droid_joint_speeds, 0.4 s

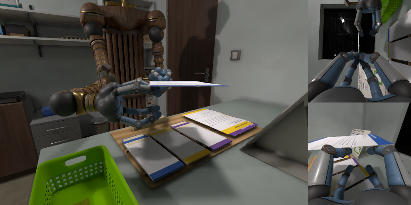R joints -10 42 43 58 63 -95 46, 885 -105 209, 34 94 -1, 67 -25 -70, 70, tips 0 -45 179, 45 0 179, 0 45 179, -44 0 179. L joints -55 -9 30 122 -15 -23 63, 700 11 246, 94 -33 4, -21 -68 -70, 0, tips 0 9 179, 10 -1 179, 0 -11 179, -10 -1 179. Torso joints 393. Base. Camera 1309 -275 330, -90 35 -26, 37 93 -2

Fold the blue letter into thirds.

[-0.21, -0.08, 0.07, 0.55, 0.05, -0.09, 0.40, 0.64, 0.000, 0.000, 0.000, 0.000, 0.000, 0.000, 0.000, 0.000, 0.000, 0.000, 0.000, 0.000, 0.00, 0.00, 0.00, 0.00, 0.00, 0.00, 0.00, 1.00, 0.000, 0.000, 0.000, 0.000, -0.002, 0.000, 0.000, 0.000, 0.000, 0.000, 0.000, 0.000, 0.000, 0.000, 0.000, 0.000]
